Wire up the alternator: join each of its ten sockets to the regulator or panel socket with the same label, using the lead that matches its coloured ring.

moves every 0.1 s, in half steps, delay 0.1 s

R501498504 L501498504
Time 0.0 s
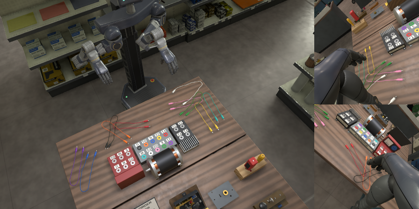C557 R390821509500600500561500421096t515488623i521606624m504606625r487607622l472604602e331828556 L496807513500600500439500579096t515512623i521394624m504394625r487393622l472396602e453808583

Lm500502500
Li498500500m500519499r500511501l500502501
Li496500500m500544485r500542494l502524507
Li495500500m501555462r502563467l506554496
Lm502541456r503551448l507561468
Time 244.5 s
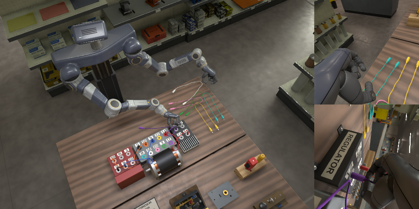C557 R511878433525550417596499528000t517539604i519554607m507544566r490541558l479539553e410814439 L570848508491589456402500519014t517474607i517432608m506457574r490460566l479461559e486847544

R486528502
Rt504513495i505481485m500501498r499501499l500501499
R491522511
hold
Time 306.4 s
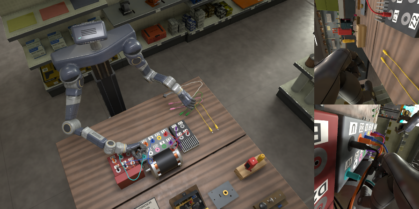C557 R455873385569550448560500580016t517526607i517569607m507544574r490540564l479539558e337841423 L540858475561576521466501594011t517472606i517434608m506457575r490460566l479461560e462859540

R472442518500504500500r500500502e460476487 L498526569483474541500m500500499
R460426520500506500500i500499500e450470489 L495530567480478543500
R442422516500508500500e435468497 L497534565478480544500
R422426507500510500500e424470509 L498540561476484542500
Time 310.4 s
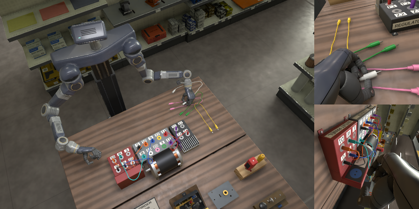C557 R383857368549551429583500556015t517526606i517568608m507544574r490540566l478539559e297836451 L529899499464589472440501580003t518468607i519443609m506457574r490460566l479461560e458860540

Lt501487493i502512492m500500497l501500497
Lt501487493i503513492m500500497r500500497
Li503512493m500500497r500500497l501499497
Lm500500497r500500497
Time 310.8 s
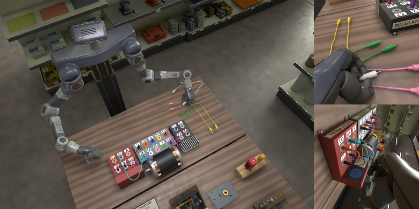C557 R383857368549551429583500556015t517526606i517568608m507544574r490540566l478539559e297836451 L529900499464589472440501580001t518466606i519444607m507457570r490460563l479460556e458861540

Lm500500497r500500497l500500498
L497490505m500500497r500500497l500500498
L495472507
L493444507t500490495i502511494m500500497r500499497l500499498
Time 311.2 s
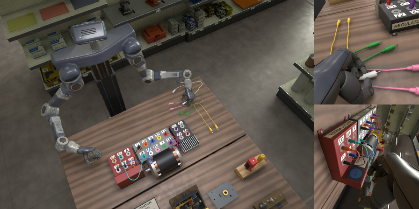C557 R383857368549551429583500556015t517526606i517568608m507544574r490540566l478539559e297836451 L529897500464589473440500580001t518466606i519444608m507457567r490460559l479460553e458861540

L491420509498500502500t500494498i501508497m500500497l500499498e507500495
L484398514t500495498i501507497e512498498
L474380516497498505500t501494497i502508496m500499498r499499499l500499499e513494508
L464370519497498505500t501492496i502509495l500499499e518492516
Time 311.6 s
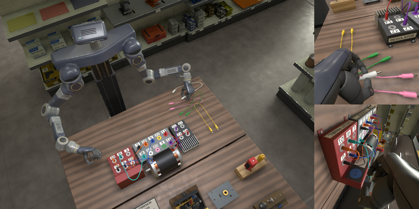C557 R383857368549551429583500556015t517526606i517568608m507544574r490540566l478539559e297836451 L525876502463588471439500579001t518466606i518443609m507456564r490459557l478459552e460860540

L458368520497498505500t501491495i502511494m500499499r500498499
L456368520497498505500t501490494i502512493
L456368520497500505500t501488494e541472549
L456368520495500507500i503513492e542456585
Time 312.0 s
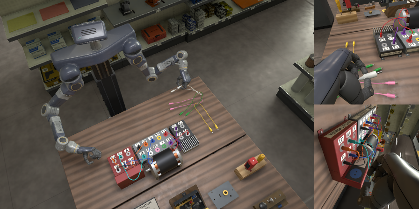C557 R383857368549551429583500556015t517526606i517568608m507544574r490540566l478539559e297836451 L516847506462587469438501578001t518466606i518444608m507455563r490457556l478458551e467857546

L453370523r499499500e542442599
L452370521497498506500e546432595
L454368519495498507500e550422584
L462366517495498507500e556410569
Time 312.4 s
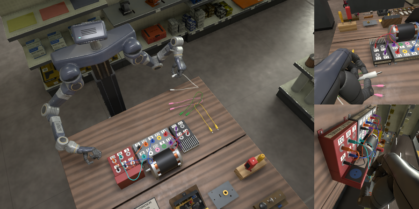C557 R383857368549551429583500556015t517526606i517568608m507544574r490540566l478539559e297837451 L506819510459585467437500577001t517466606i518444608m507455563r490457556l478458551e477842566

L470364514495500505500e560400556
L479360509495500505500e563390544
L487358506e559380532
L494358503497498505500e553374521
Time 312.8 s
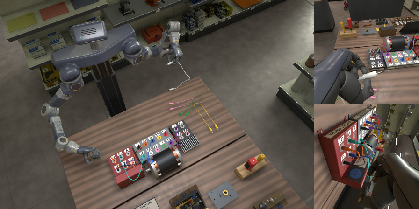C557 R383857368549551429583500556015t517526606i517568608m507544574r490540566l478539559e297836451 L501790512458584465436500577001t517466606i518444608m507455563r490457556l478458551e490818576

L498358500495498505500e544374510
L498368500e531382504
L498386500496500503500e518398499
L498412502e510422499
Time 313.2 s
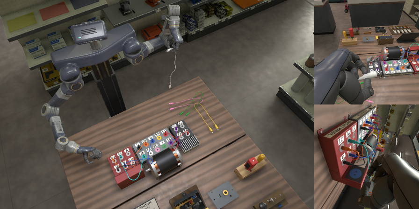C557 R383857368549551429583500556015t517526606i517568608m507544574r490540566l478539559e297836451 L501759512456582463435500576001t517466606i518444608m507455563r490457556l478458551e497793577

L498438502e504442497
L498462502e496466503
Le496482503
hold
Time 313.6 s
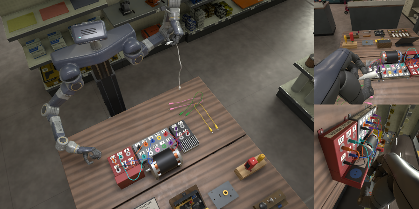C557 R383857368549551429583500556015t517526606i517568608m507544574r490540566l479539559e297837451 L501753512456582463435500576001t517466606i518444608m507455563r490457556l478458551e497784577

hold
hold
hold
hold
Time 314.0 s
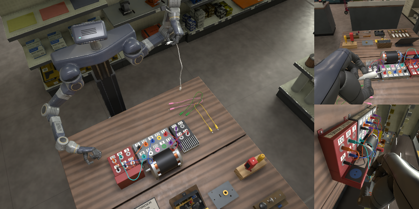C557 R383857368549551429583500556015t517526606i517568608m507544574r490540566l479539559e297836451 L501753512456581462435500576001t517466606i518444608m507455563r490457556l478458551e497784577

hold
hold
L498498502
hold
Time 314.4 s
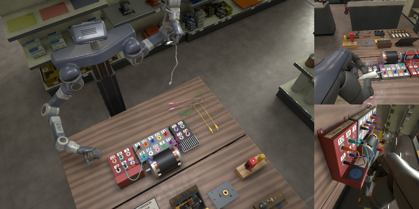C557 R383857368549551429583500556015t517526606i517568608m507544574r490540566l479539559e297836451 L501753512456581462435500576001t517466606i519444608m507455563r490457556l478458551e497784577

hold
hold
hold
hold
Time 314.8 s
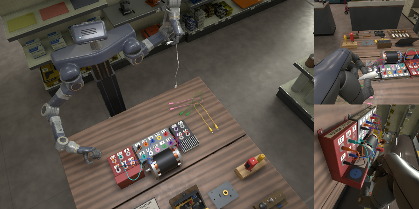C557 R383857368549551429583500556015t517526606i517568608m507544574r490540566l479539559e297836451 L501753512456581462435500576001t517466606i519444608m507455563r490457556l478458551e497784577

hold
hold
hold
hold
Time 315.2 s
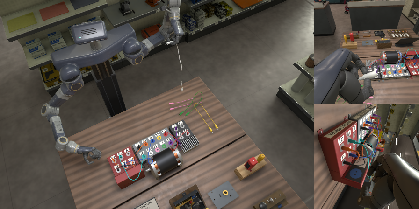C557 R383857368549551429583500556015t517526606i517568608m507544574r490540566l479539559e297836451 L501753512456581462435500576001t517466606i519444608m507455563r490457556l478458551e497784577

hold
hold
hold
hold
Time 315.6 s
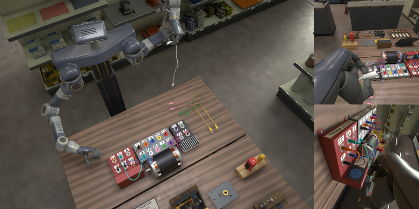C557 R383857368549551429583500556015t517526606i517568608m507544574r490540566l479539559e297836451 L501753512456581462435500576001t517466606i519444608m507455563r490457556l478458551e497784577

hold
Lt502488493
hold
hold
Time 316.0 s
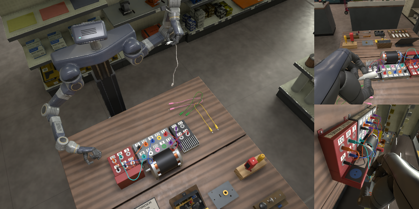C557 R383857368549551429583500556015t517526606i517568608m507544574r490540566l478539559e297836451 L501753512456581462435500576001t518466606i518444608m507455563r490457556l478458551e497784577

hold
hold
hold
hold
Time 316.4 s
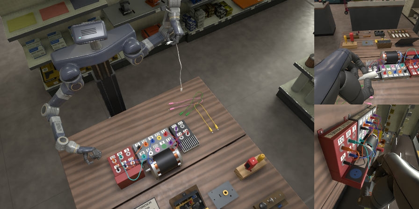C557 R383857368549551429583500556015t517526606i517568608m507544574r490540566l479539559e297836451 L501753512456581462435500576001t518466606i518444608m507455563r490457556l478458551e497784577

hold
hold
hold
hold
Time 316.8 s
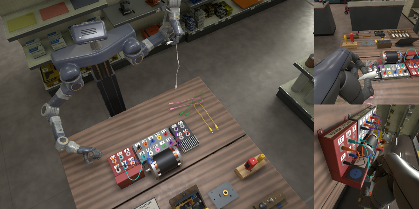C557 R383857368549551429583500556015t517526606i517568608m507544574r490540566l479539559e297836451 L501753512456581462435500576001t518466606i518444608m507455563r490457556l478458551e497784577

hold
hold
hold
hold
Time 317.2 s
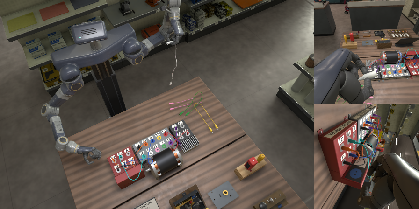C557 R383857368549551429583500556015t517526606i517568608m507544574r490540566l479539559e297836451 L501753512456581462435500576001t518466606i519444608m507455563r490457556l478458551e497784577

hold
hold
L482500490
L464502477498502502500
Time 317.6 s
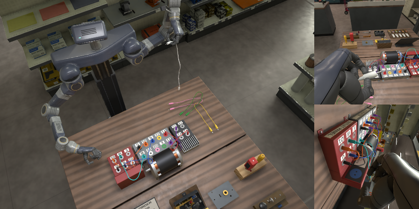C557 R383857368549551429583500556015t517526606i517568608m507544574r490540566l479539559e297836451 L500753511456581462435500576001t518466606i519444608m507455563r490457556l478458551e497784577

L446502463499508504500
L432502449497514505500t502490495i502511494
L414502433493522507500t501493497i501507496r500500499e522500473
L400504423491528511500t501494497e527498464
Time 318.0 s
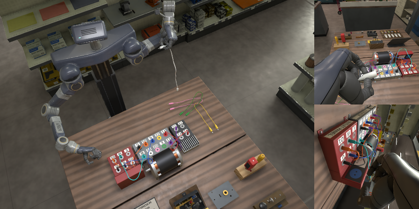C557 R383857368549551429583500556015t517526606i517568608m507544574r490540566l479539559e297836451 L486754500449579465443500582001t518466606i518444608m507455563r490457556l478458551e500784573

L394508420492530513500t501493497i502508496e530494455
L394512420493530511500t501491496i502509495e535492445
L397532426497530505500t501490495i502511494e534498443
L402556437500530498500t502489494i502512493e530504441
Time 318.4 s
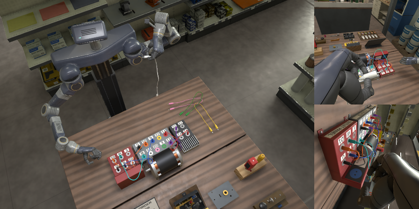C557 R383857368549551429583500556015t517526606i517568608m507544574r490540566l479539559e297836451 L463758483437574475463500593001t518466606i519444608m507455563r490457556l478458551e508783562

L419584455503532481500t502487493i503513492e525510450
L436608473507534467500e519506451
L447620485506534459500e516510457
L454624488504532455500e516510457
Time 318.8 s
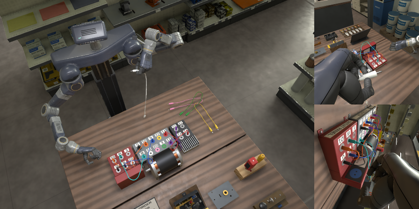C557 R383857368549551429583500556015t517526606i517568608m507544574r490540566l479539559e297836451 L448780476450587494488500599001t518466606i518444608m507455563r490457556l478458551e512785551

L459626483502532455500e514500456
L466622472500534456500
L481610448496534454500
L497598422491536453500
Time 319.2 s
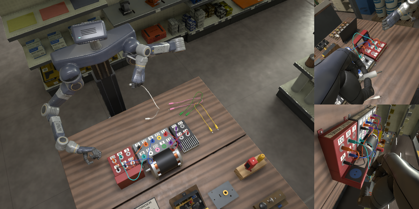C557 R383857368548551429583500556015t517526606i517568608m507544574r490540566l478539559e297836451 L442810467486599503517500599001t518466606i518444608m507455563r490457556l478458551e515783538

L515580403487536451500e505472406
L525566391483536450500e499478409
L531560387479536452500e494494416
L533558388477538453500e492506426
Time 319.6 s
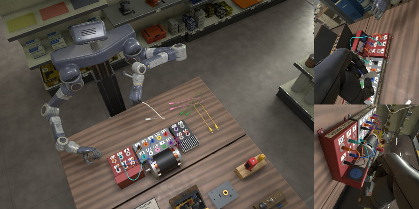C557 R383857368549551429583500556015t517526606i517568608m507544574r490540566l479539559e297836451 L447823446516598493541500591001t518466606i518444608m507455563r490457556l478458551e515780518

L535558390473536453500e491516439
L537560390470536456500e493528452
L537560390466538460500e493538465
L539562390464538463500
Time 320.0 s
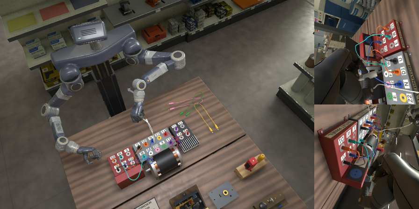C557 R383857368549551429583500556015t517526606i517568608m507544574r490540566l479539559e297837451 L455836421540585465565501576001t518466606i518444608m507455563r490457556l478458551e513785506

L541566391460536463500
L542572397459536467500
L538590412464532473500
L535606431471526478500
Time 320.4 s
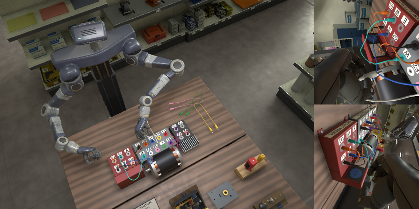C557 R383857368549551429583500556015t517526606i517568608m507544574r490540566l479539559e297837451 L462851398543561434583501556001t518466606i518444608m507455563r490457556l478458551e511803503

L528606456480516487500
L521592475487510492500
L516572486
L511550492t500489495i502512494
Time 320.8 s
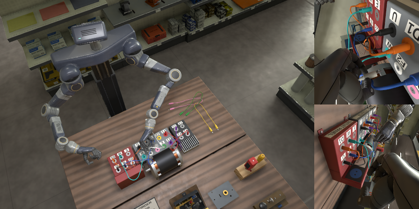C557 R383857368549551429583500556015t517526606i517568608m507544574r490540566l479539559e297837452 L466871390541551424588501547001t518466606i518444608m507455563r490457556l478458551e505822505

L506526497498500500500t500493497i502508496
Lt500494497i500507496
Li497507496
hold
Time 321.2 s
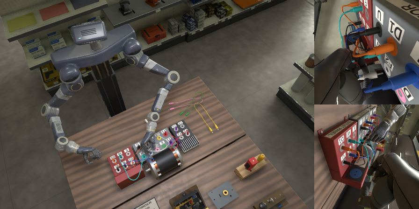C557 R383857368549551429583500556015t517526606i517568608m507544574r490540566l479539559e297837451 L466874389541550423588501547001t517466606i519444609m507455563r490457556l478458551e503826506

hold
hold
hold
L502498502
hold
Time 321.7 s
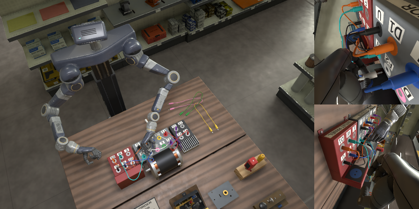C557 R383857368549551429583500556015t517526606i517568608m507544574r490540566l479539559e297837451 L466874389541550424588501547001t517466606i519444609m507455563r490457556l478458551e504825506

hold
hold
L499504504497500506500t501491496i502510495
L497510508493500511500t501490495i502511494
